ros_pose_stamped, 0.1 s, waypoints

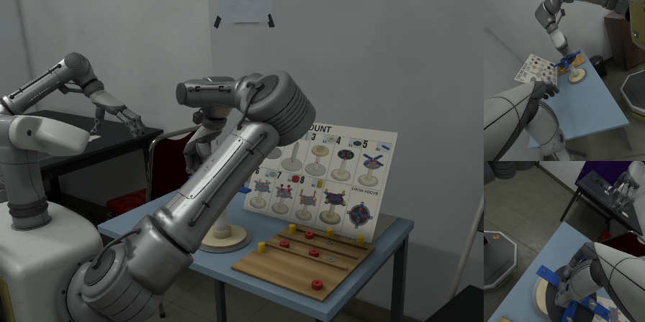R 509 35 185, 0 -28 -96, -6 96 -28, 2, tips 18 38 123, 18 66 124, 7 48 73, -11 44 65. L 509 448 235, 0 0 -100, -36 93 0, 104, tips 6 35 118, 25 -136 118, 7 -137 118, -12 -138 114. Base. Camera -252 -830 611, 68 66 -31, 68 -73 -5
right_pose: {position: {x: 0.5092, y: 0.0353, z: 0.1850}, orientation: {x: 0.031, y: -0.989, z: 0.144, w: 0.005}}
right_gripper: {position: 0.0024}
right_thumb: {thumb_x: 0.0176, thumb_y: 0.0382, thumb_z: 0.1227}
right_index: {index_x: 0.0183, index_y: 0.0659, index_z: 0.1240}
right_middle: {middle_x: 0.0070, middle_y: 0.0478, middle_z: 0.0729}
right_ring: {ring_x: -0.0108, ring_y: 0.0445, ring_z: 0.0650}
left_pose: {position: {x: 0.5092, y: 0.4483, z: 0.2349}, orientation: {x: 0.182, y: -0.983, z: 0.002, w: 0.001}}
left_gripper: {position: 0.1037}
left_thumb: {thumb_x: 0.0061, thumb_y: 0.0352, thumb_z: 0.1175}
left_index: {index_x: 0.0245, index_y: -0.1361, index_z: 0.1179}
left_middle: {middle_x: 0.0067, middle_y: -0.1368, middle_z: 0.1183}
left_ring: {ring_x: -0.0116, ring_y: -0.1376, ring_z: 0.1140}
base: {forward: 0.0000, left: 0.0000, turn_left: 0.000}

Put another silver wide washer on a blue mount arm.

right_pose: {position: {x: 0.5091, y: 0.0326, z: 0.1838}, orientation: {x: 0.032, y: -0.993, z: 0.111, w: 0.006}}
right_gripper: {position: 0.0008}
right_thumb: {thumb_x: 0.0176, thumb_y: 0.0419, thumb_z: 0.1213}
right_index: {index_x: 0.0188, index_y: 0.0619, index_z: 0.1223}
right_middle: {middle_x: 0.0070, middle_y: 0.0479, middle_z: 0.0732}
right_ring: {ring_x: -0.0108, ring_y: 0.0444, ring_z: 0.0651}
left_pose: {position: {x: 0.5092, y: 0.4482, z: 0.2349}, orientation: {x: 0.177, y: -0.984, z: 0.003, w: 0.002}}
left_thumb: {thumb_x: 0.0058, thumb_y: 0.0351, thumb_z: 0.1175}
left_middle: {middle_x: 0.0066, middle_y: -0.1369, middle_z: 0.1182}
left_ring: {ring_x: -0.0115, ring_y: -0.1366, ring_z: 0.1146}
base: {forward: -0.0001, left: 0.0002, turn_left: 0.000}
